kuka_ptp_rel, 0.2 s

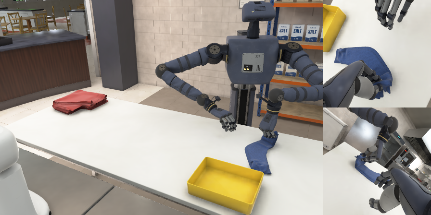R joints 41 73 -82 128 -18 -13 76, 410 -146 57, 31 35 -88, 59 65 47, 38, tips 15 20 124, 21 73 126, 4 73 125, -13 74 122, -28 76 109. L joints 65 23 -78 97 65 -88 19, 457 49 57, -31 40 -86, -53 68 50, 0, tips 15 -37 124, 22 -52 126, 4 -51 126, -13 -47 122, -27 -49 109. Torso joints 692. Base. Camera 1762 -345 783, -91 -12 -41, -11 99 -4

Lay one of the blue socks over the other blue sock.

R: GRIP(38.2)
L: PTP_REL {A1 1.31, A2 -4.15, A3 -1.01, A4 -6.07, A5 1.97, A6 -3.52, A7 -1.32}
